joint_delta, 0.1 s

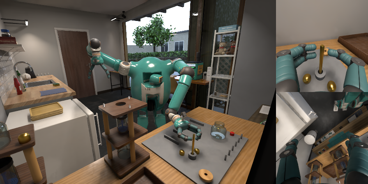R joints 75 126 -43 123 126 -99 -65, 249 -421 1157, 0 -1 -100, 0 100 -1, 126, tips 0 -75 146, 12 74 147, -12 74 147. L joints 99 18 -133 71 -159 72 55, 696 131 889, 95 26 -17, 27 -96 1, 26, tips 0 22 129, 12 -21 131, -12 -21 131. Torso joints 478. Base. Camera 1259 -154 1315, -96 2 -28, 3 100 -5

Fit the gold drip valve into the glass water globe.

L500500500500500500500501t500500501i500500500m500500500
